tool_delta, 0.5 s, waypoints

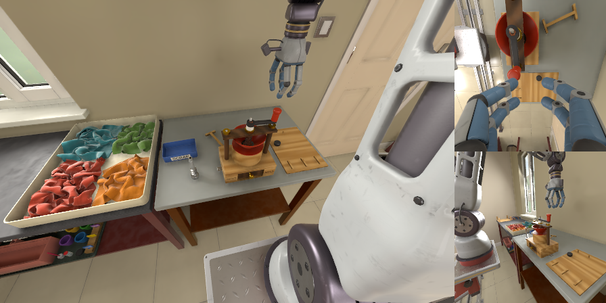R 184 244 514, 0 100 0, -21 0 98, 38, tips 18 -27 146, 18 27 146, -18 27 146, -18 -27 147. Camera 583, 0 73 68, 100 0 0

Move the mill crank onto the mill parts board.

R560466514500500500501t500499500i500500500m500500500r500499500
